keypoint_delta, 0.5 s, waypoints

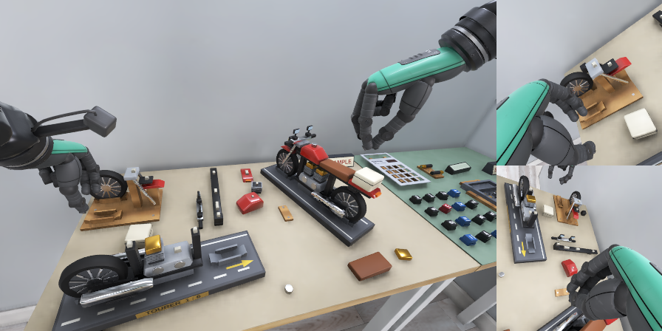R 208 138 310, 0 100 0, -93 0 36, 0, tips 16 43 124, 24 53 126, 6 50 125, -10 42 60, -21 40 55. L -271 276 296, 1 100 0, 31 -1 -95, 35, tips 15 -22 124, 24 -72 125, 7 -72 125, -10 -41 65, -22 -40 58. Base. Camera 425, 4 54 84, 100 -7 0

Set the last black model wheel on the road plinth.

R500500500501501500501501500t500502500i500499500m500499500r500500500l500500500 L434518639500501496503501506t500500500i500500500m500501500r500501501l501501502 B500500500
